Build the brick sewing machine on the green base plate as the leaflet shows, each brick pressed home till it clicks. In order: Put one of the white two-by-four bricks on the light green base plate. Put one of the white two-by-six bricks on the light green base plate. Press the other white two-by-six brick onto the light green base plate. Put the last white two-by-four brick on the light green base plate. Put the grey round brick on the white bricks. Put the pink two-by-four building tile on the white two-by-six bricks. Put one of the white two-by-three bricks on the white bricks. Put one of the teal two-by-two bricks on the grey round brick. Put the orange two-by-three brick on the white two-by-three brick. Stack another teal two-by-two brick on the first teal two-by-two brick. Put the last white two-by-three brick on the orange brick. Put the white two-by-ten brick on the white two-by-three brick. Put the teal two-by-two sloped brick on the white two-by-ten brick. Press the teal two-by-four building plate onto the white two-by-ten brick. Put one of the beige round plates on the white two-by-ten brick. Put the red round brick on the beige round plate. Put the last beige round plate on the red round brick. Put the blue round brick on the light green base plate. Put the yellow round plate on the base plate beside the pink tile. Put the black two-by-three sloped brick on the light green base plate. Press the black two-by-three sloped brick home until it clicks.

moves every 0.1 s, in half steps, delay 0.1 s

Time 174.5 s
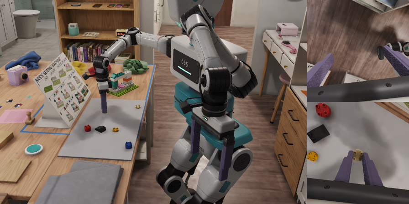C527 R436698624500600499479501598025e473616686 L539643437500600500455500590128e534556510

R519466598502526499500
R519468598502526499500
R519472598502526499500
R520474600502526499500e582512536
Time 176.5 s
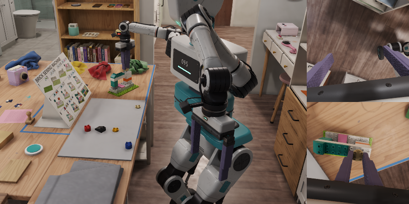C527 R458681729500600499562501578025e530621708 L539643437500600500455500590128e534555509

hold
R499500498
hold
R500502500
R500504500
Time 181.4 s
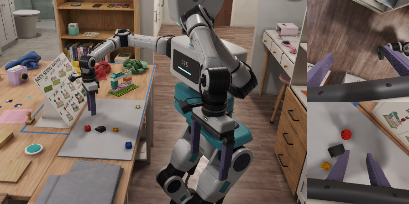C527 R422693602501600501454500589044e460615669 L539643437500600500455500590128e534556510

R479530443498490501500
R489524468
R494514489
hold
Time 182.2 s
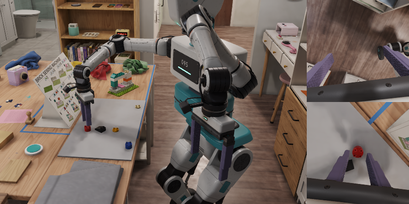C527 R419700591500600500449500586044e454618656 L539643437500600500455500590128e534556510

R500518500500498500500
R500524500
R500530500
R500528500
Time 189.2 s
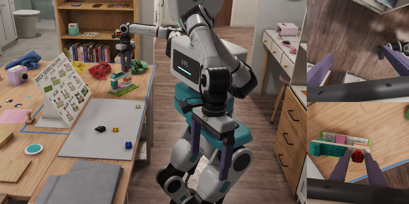C527 R458682728499600501562500579039e531620708 L539643437500600500455500590128e534556510

R504454479500496500500e507498500
R510444460500490500500
R516456435500480500500e523480500
R522474416499474498500e529478498
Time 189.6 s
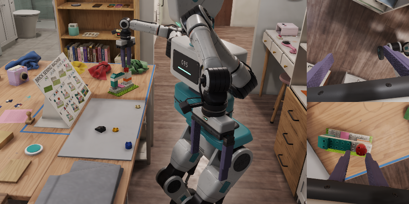C527 R459672722499600501557500582039e534617708 L539643437500600500455500590128e534556510

R523494405499470498500e523494498
R522510400499470498500e523504498
R524522402499470498500e513508498
R522528403497470500500
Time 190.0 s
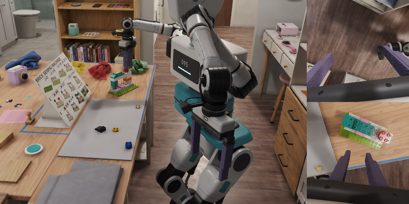C527 R464671701499600501538499592039e539617707 L539643437500600500455500590128e534556510

R520536404497470500500
R522540406497470500500
R521544409497470500500e489506498
R521546409499470498500e482510503
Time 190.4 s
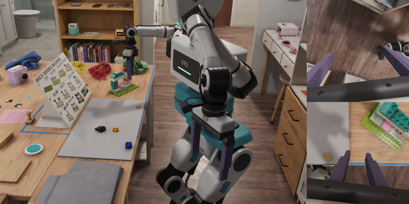C527 R469679681499600501516499599039e539618707 L539643437500600500455500590128e534555510

R520550410499470498500
R520554417499470498500
R516556425497474500500
R516556435497478500500
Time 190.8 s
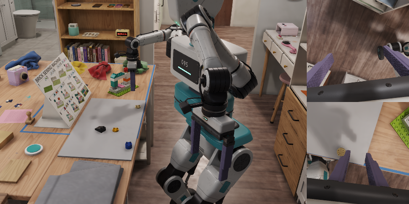C527 R473691662500600501494499600039e530617708 L539643437500600500455500590128e534556510

R510544457497488500500e466502498
R504530479e482504499
R501516492e494504499
hold
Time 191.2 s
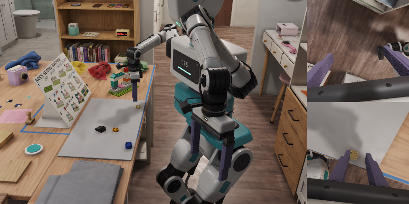C527 R475699654500600500486500599039e525617708 L539644437500600500455500590128e534556510

hold
hold
R504502499
R510506497
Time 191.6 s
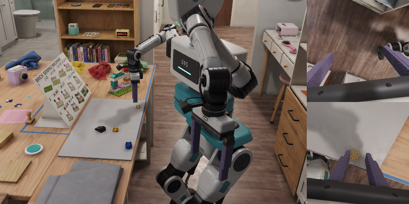C527 R475700654500600500486500599039e525617708 L539643437500600500455500590128e534556510

R515514494
R520522493
R515530494
R508530497
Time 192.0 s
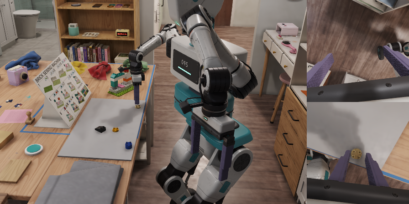C527 R478703653500600500486500599039e525616708 L539643437500600500455500590128e534556510

R502524499
R500516500
hold
R500502500
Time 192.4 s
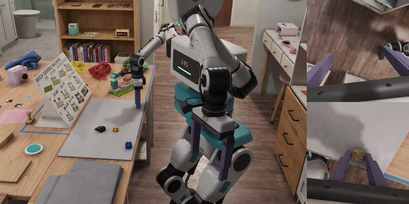C527 R479708653500600500486500599039e523616708 L539643437500600500455500590128e534556510

R500500500500500500461
hold
hold
hold
hold
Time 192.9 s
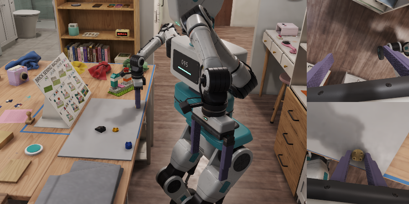C527 R479708653500600500486500599025e523616708 L539643437500600500455500590128e534556510

hold
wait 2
R496486505
R491470514
R482454536500508500500e540508500
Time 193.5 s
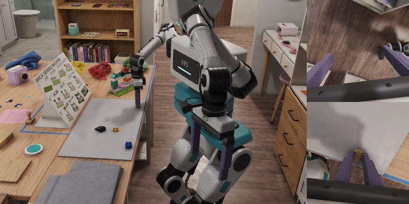C527 R478707653500600500486500599025e524616708 L539643437500600500455500590128e534556510

R475442559500518500500
R474438578500526500500
R474440588502530499500e546502498
R473446593502532499500e533502497
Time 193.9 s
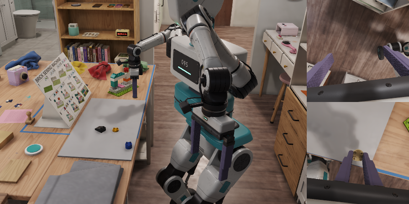C527 R473693667500600499501501600025e537617708 L539643437500600500455500590128e534556510

R472452596502534499500e522500499
R472456599502534499500e513498500
R473458601503534500500e503496500
R474460602503534500500e496496501
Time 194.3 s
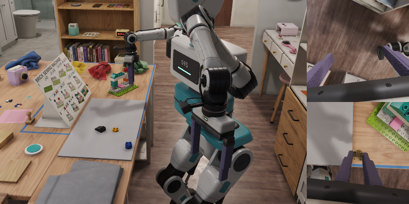C527 R468684685500600499523501597025e540617707 L539644437500600500455500590128e534556510

R474464602503534500500e487496502
R473468603501532502500e478494504
R474474605503532500500e472494503
R476482601503530500500
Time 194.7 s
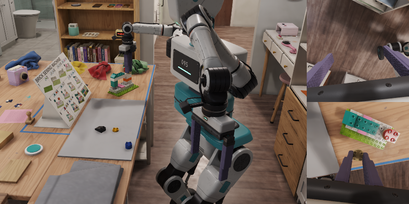C527 R462675711500600499549501587025e536616708 L539643437500600500455500590128e534556510

R477492592503526500500
R484506565503516500500
R491516537
R495514516
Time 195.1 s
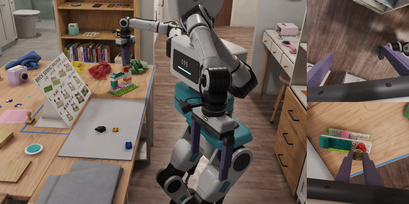C527 R458674726500600499562501578025e531615708 L539643437500600500455500590128e534555510

hold
hold
hold
R502504499500502500500
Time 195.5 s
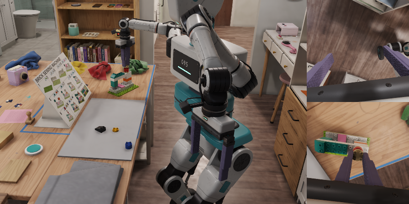C527 R458676728500600500562500578025e530615708 L539643437500600500455500590128e534555510

R502508499
R500510500
R500508500
R500510500
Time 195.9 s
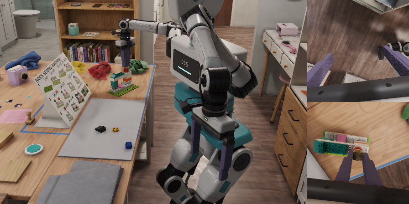C527 R458677728500600500563500578025e530615708 L539643437500600500455500590128e534555510

R500514500
R500518500
R500522500
hold
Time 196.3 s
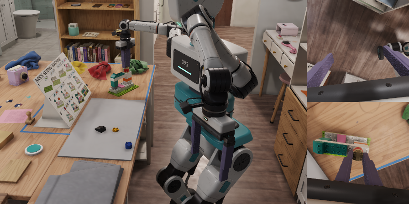C527 R458678728499600500563500578025e531615708 L539644437500600500455500590128e534555510

R500520500
hold
hold
R500508500
R500500500500500500500
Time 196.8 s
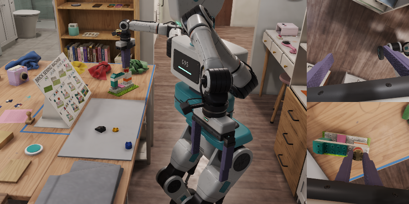C527 R458678728499600500563500578025e531615708 L539644437500600500455500590128e534555510

R500498500
R500498500500500500510
R500498500500500500508
hold
hold
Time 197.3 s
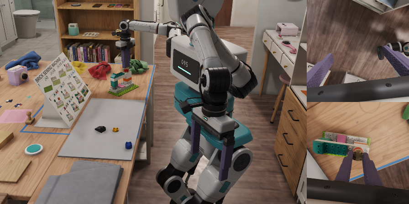C527 R458678728499600500563500578025e531615708 L539643437500600500455500590128e534556510

hold
hold
R502498499
R501488494
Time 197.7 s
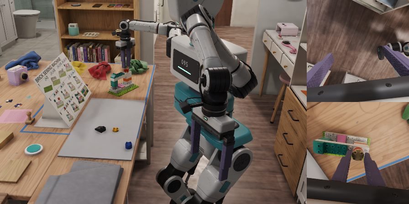C527 R458678728499600500563500578033e531615708 L539643437500600500455500590128e534555510

R501476482500500500511
R502470453500498500500e510504500
R506470425500496500500
R509478406500492500500
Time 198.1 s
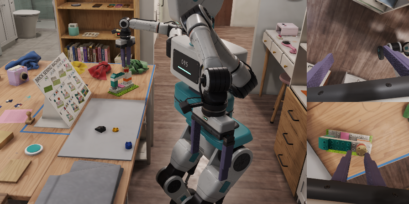C527 R458673723499600500562500578033e532615708 L539643437500600500455500590128e534556510

R510488397499488498500
R510496394499486498500
R511502392497486500500e496508501
R510504390497486500500e488510501
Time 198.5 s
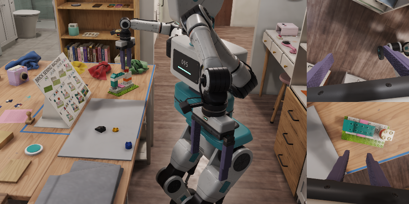C527 R460670699499600501555499584044e534615708 L539643437500600500455500590128e534556510

R508506391499486498500e477504502
R508508391499486498500e470500503
R510512390497484500500e460500500
R511512392497484500500e452500499
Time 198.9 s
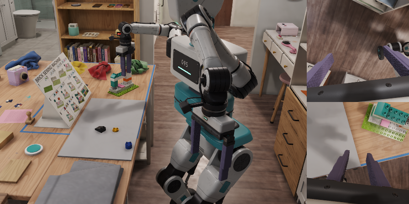C527 R462671678499600501547499588044e530615708 L539643437500600500455500590128e534556510

R509512393497486500500e436500495
R508514391497486500500
R509516393497486500500
R510516394499486498500
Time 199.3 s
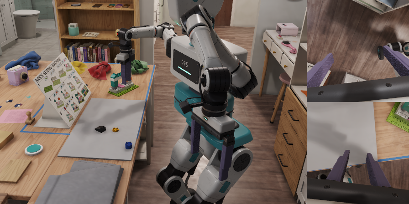C527 R464674655499600501537500593044e517615708 L539643437500600500455500590128e534556510

R509516393499486498500
R509518393497486500500
R509518393497486500500
R509518396497486500500
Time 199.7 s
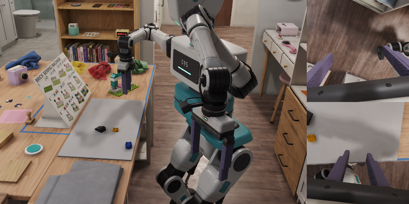C527 R466678629499600501525500597044e488615697 L539643437500600500455500590128e534556510

R508520394498486501500
R509522396500486500500e400508408
R510522394499484498500e412508401
R509522396497484500500e426510393
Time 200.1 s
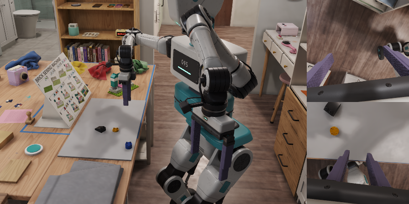C527 R468683606500600501515499599044e465618677 L539643437500600500455500590128e534555510

R509524396497486500500e438512391
R509524396497486500500
R509524396498486501500
R509528396498486501500
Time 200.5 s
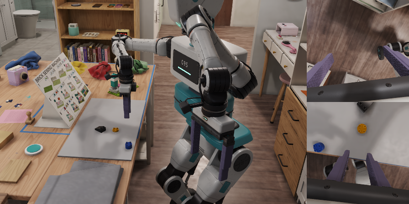C527 R470688583500600501504499600044e453621652 L539643437500600500455500590128e534556510

R508532398497486500500
R508534404497488500500
R508534414498490501500
R505532441
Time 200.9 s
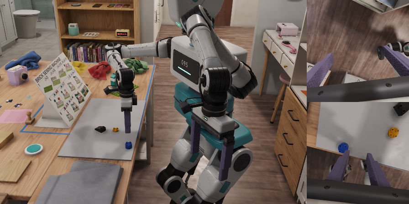C527 R472695561500600501494499600044e451626630 L539643437500600500455500590128e534556510

R500526467
R500514487
hold
hold
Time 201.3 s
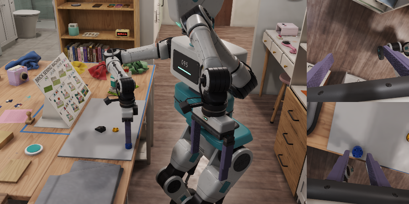C527 R472699554500600501493499600044e451628626 L539643437500600500455500590128e534556510

R498500501
hold
hold
R500504500
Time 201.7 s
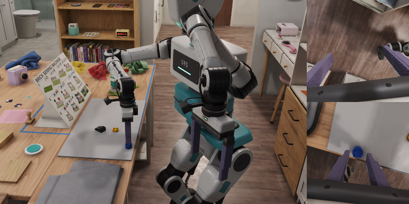C527 R472699554500600500493500600044e451628626 L539643437500600500455500590128e534556510

R500510500
R500518500
R500524500
R500530500
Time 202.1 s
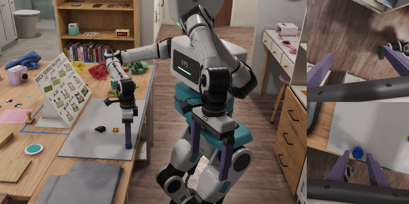C527 R472702554500600500493500600044e451630626 L539643437500600500455500590128e534556510

R500528500e502506499
R500520500
R500512500
hold
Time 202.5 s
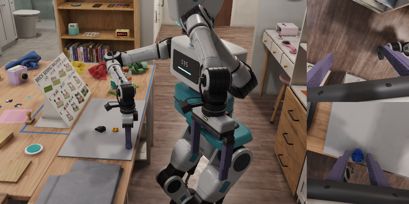C527 R472707554500600500493500600044e452631626 L539643437500600500455500590128e534556510

R500502500
R500500500500498500460
R500500500500498500460
R500500500500500500460
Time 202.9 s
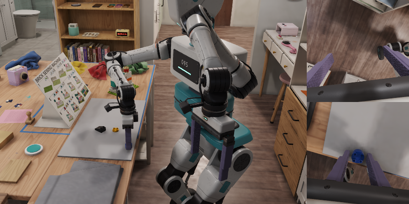C527 R472708554500600500492500600044e452631626 L539643437500600500455500590128e534556510

hold
hold
R500500500500500500469
hold
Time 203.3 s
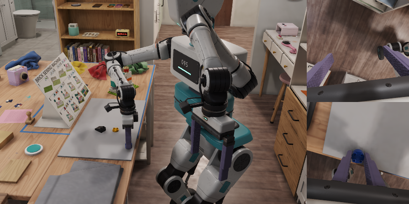C527 R472708554500600500492500600030e452631626 L539643437500600500455500590128e534556510

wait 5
R498490511
R497480525
R490474553500504500500
R486472581500508500500
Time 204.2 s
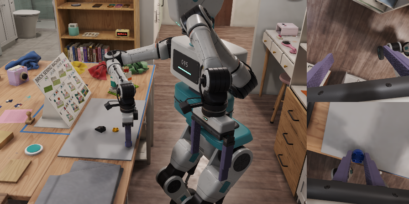C527 R472705558500600500493500600030e451630633 L539643437500600500455500590128e534556510

R484476598500512500500
R484480605502514499500
R484484608502516499500e527476612
R484486608502518499500
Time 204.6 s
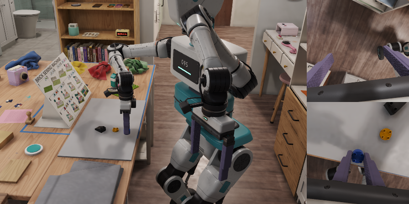C527 R468700580500600499502501600030e455625657 L539643437500600500455500590128e534556510

R484488608502518499500
R484490608502518499500
R484492608502518499500
R484492608503518500500
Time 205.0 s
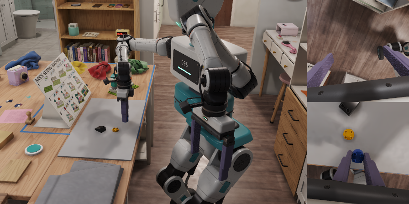C527 R465697603500600499516501599030e469621682 L539643437500600500455500590128e534556510

R482494609503518500500
R482494609502518499500
R484494608502518499500
R484496608503518500500
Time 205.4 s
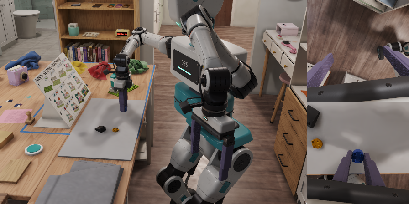C527 R461696627500600499529501596030e490616699 L539643437500600500455500590128e534556510

R481498607501518502500
R482498609500518500500e588484534
R482498609500518500500e577490522
R484500608502518499500e569492518
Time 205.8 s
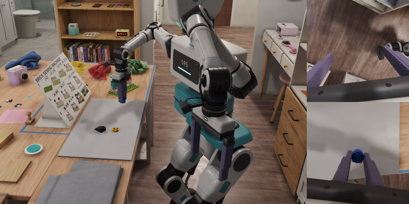C527 R457695651500600499542501591030e510613706 L539643437500600500455500590128e534556510

R484502608503518500500e556492511
R482502609503518500500e549494508
R481504607501518502500
R482508606500518500500
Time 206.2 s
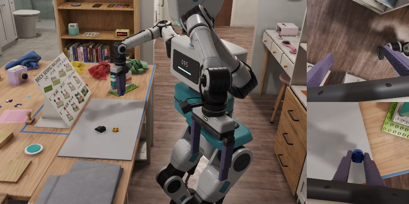C527 R454696675500600499554500584030e520611708 L539644437500600500455500590128e534556510

R484514602502514499500
R486518594503512500500
R489520566e500504500
R493518538e498510501
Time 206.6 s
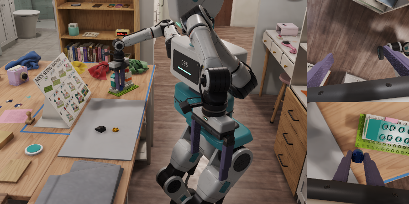C527 R451699696500600500562500578030e522611708 L539643437500600500455500590128e534556510

R496512515
hold
hold
hold
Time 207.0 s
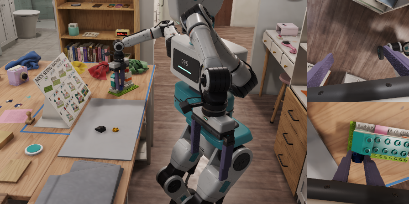C527 R450701699500600500562500578030e522612708 L539644437500600500455500590128e534555509

R500504500499502498500
R500510500
R500516500
R500520500
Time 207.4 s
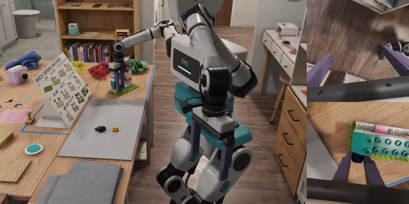C527 R450703699501600500563500578030e521612708 L539643437500600500455500590128e534555509

R498520501
R498518501
R498514501
R500510500
